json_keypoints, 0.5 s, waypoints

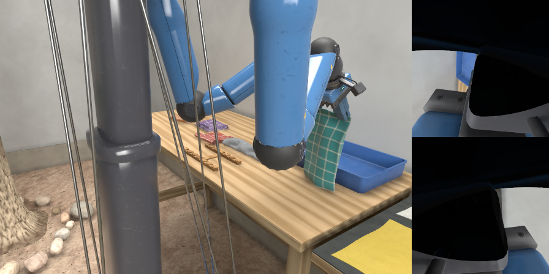R 513 -83 259, 60 0 -80, 80 0 60, 5. L 515 16 259, 60 -3 -80, -80 0 -60, 5. Base. Camera -299 -580 478, 52 79 -32, 84 -55 1
{"right": {"points": [441.3, -82.8, 354.8, 503.1, -83.3, 251.2, 523.0, -83.3, 266.0]}, "left": {"points": [443.6, 20.5, 354.9, 505.6, 16.4, 251.5, 525.3, 16.4, 266.2]}, "base": [0.0, 0.0, 0.000]}

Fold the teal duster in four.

{"right": {"points": [408.0, -81.6, 338.9, 471.8, -82.2, 236.8, 487.8, -82.2, 248.7]}, "left": {"points": [411.0, 21.5, 338.7, 474.9, 17.5, 236.7, 490.9, 17.5, 248.7]}}
